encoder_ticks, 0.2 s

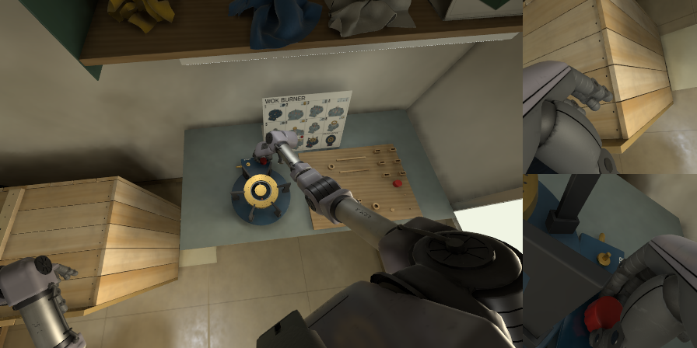R joints 29 7 46 39 -58 -68, 561 -257 55, -3 -3 -100, 65 76 -4, 26, tips 14 24 124, 22 66 125, 5 65 124, -12 43 56, -28 40 51. L joints 12 37 99 23 -105 0, 410 524 292, -54 21 -81, -84 -13 52, 96, tips 15 12 123, 26 -105 124, 5 -106 125, -16 -106 122, -40 -102 103. Torso joints 786. Base. Camera 208 -29 943, 31 -19 -93, -53 -85 0
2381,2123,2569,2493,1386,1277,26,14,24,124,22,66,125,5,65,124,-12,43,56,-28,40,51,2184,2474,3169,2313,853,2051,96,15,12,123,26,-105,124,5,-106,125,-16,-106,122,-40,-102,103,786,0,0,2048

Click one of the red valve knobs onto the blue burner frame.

2393,2122,2529,2500,1406,1257,11,21,70,102,20,41,115,5,46,116,-12,43,56,-28,40,51,2184,2475,3170,2315,852,2052,96,15,12,123,26,-105,124,5,-106,125,-16,-106,122,-40,-102,103,785,0,0,2048
